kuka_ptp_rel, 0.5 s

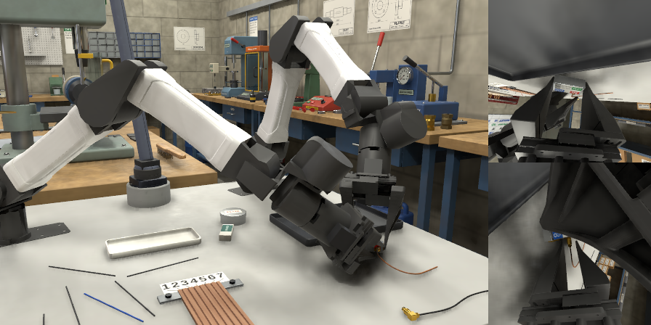R joints 38 56 69 3 72 79, 514 169 21, 41 71 -58, 32 48 82, 21. L joints 7 22 107 22 63 -40, 480 198 15, 37 -50 -79, 80 60 0, 51. Camera 930 -381 308, -80 56 -21, 58 82 -1

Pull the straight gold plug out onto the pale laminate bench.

R: PTP_REL {A1 0.36, A2 0.18, A3 0.00, A4 -0.50, A5 0.15, A6 0.20}
R: GRIP(12.4)
L: GRIP(41.2)
